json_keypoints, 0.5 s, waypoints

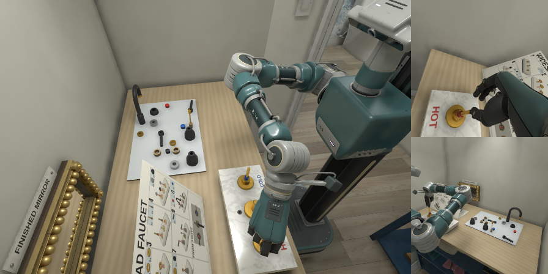R 402 305 156, 1 1 -100, 45 90 1, 20, tips 15 30 124, 24 64 126, 7 65 125, -10 40 66, -21 39 59. Base. Camera 566 456 717, -7 -67 -74, -99 12 -2
{"arm": {"points": [401.1, 304.2, 275.9, 393.2, 287.4, 155.7, 410.8, 322.9, 156.1], "thumb": [14.9, 29.9, 124.2], "index": [24.2, 64.4, 125.8], "middle": [6.5, 64.8, 125.3], "ring": [-9.9, 40.1, 66.0], "little": [-21.0, 39.0, 59.4]}, "base": [0.0, 0.0, 0.000]}

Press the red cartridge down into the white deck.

{"arm": {"points": [401.2, 309.9, 271.9, 393.3, 292.7, 151.6, 411.4, 329.2, 152.1], "thumb": [15.5, 28.9, 124.6], "index": [24.2, 64.5, 125.8], "middle": [6.5, 65.0, 124.7], "ring": [-9.9, 40.3, 65.9], "little": [-20.7, 38.9, 59.4]}, "base": [0.0, 0.1, 0.000]}
